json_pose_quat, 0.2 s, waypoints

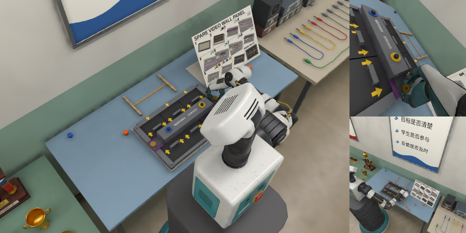R 434 -453 58, 0 0 -100, 84 55 0, 22, tips 15 27 125, 24 64 126, 6 64 126, -10 40 66, -22 39 60. Base. Camera -202 369 1367, 43 -37 -82, -66 -75 -1
{"arm": {"position": [0.434, -0.453, 0.058], "rotation": [0.001, 0.476, 0.879, -0.001], "gripper": 0.022, "thumb": [0.015, 0.027, 0.125], "index": [0.024, 0.064, 0.126], "middle": [0.006, 0.064, 0.126], "ring": [-0.010, 0.040, 0.066], "little": [-0.022, 0.039, 0.060]}, "base": [0.000, 0.000, 0.000]}

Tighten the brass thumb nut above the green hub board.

{"arm": {"position": [0.434, -0.454, 0.057], "rotation": [0.000, 0.555, 0.832, -0.001], "gripper": 0.005, "thumb": [0.016, 0.037, 0.123], "index": [0.023, 0.059, 0.125], "middle": [0.006, 0.059, 0.124], "ring": [-0.010, 0.040, 0.065], "little": [-0.021, 0.039, 0.059]}}
